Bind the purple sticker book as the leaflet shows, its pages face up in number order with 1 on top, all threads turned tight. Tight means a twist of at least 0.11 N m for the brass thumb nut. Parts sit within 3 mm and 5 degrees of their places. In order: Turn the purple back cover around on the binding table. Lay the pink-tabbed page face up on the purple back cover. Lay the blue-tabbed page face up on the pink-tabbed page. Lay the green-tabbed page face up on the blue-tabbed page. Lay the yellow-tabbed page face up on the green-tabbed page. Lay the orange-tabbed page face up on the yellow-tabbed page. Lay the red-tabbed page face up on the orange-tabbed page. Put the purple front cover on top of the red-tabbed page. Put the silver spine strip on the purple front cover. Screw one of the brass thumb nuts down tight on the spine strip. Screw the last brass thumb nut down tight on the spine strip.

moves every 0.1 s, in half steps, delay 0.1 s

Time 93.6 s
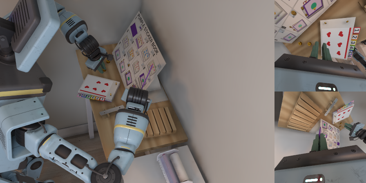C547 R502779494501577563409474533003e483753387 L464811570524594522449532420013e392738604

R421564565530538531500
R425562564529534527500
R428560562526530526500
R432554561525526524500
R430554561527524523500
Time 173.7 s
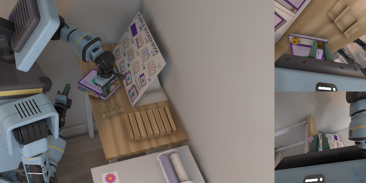C547 R423818550515497599509401495012e414832419 L470827547500600500434500425020e406761590

L500500500501606502500
L500500500500606500500
L500500500500606500500
L502500499501606502500
L502500499501606502500
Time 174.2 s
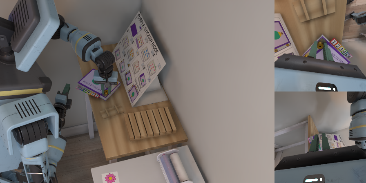C547 R423818550515497599509401495012e414832419 L469827547500600500401500516020e406760591

L500500500501604502500
L500500500501604502500e502488499
L500500500501606502500
L502500499501606502500
L502500499500606500500
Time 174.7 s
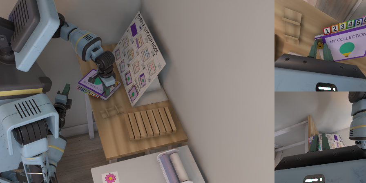C547 R423818550515497599509401495012e414832419 L470827547500600500460500591020e407758590

L500500500500606500500
L500500500500598500500
L499500498501560502500
L499500498501522502500
L499500498500504500500
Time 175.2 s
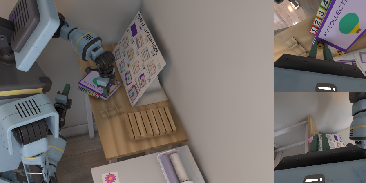C547 R423818550515497599509401495012e414832419 L470827547500600500534500594020e407757590

hold
L500500500500492500510
L502498499500456500509
L500498500500416500500
L500500500499398498500
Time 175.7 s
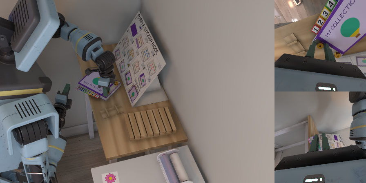C547 R423818550515497599509401495012e414832419 L470827547500600500513500599029e407757590

L500500500499394498500
L500500500500394500500e500498500
L500500500500396500500
L500500500500394500500
L500502500499394498500
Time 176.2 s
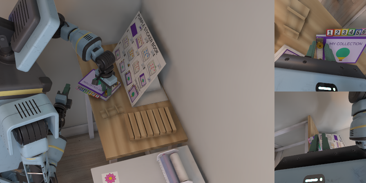C547 R423818550515497599509401495012e414832419 L470827547500600500423500564029e407758590

L501500502499396498500
L500500500500396500500
L500500500500394500500
L500500500500394500500
L500500500500394500500
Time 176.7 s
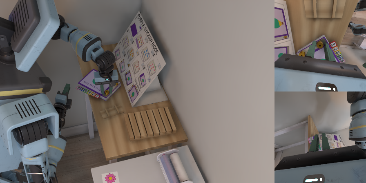C547 R423818550515497599509401495012e414832419 L470827547500600500404500471029e407760590

L500500500502394499500e501500497
L500500500501396497500
L500500500499396498500
L497502499500394500500
L500500500500394500500
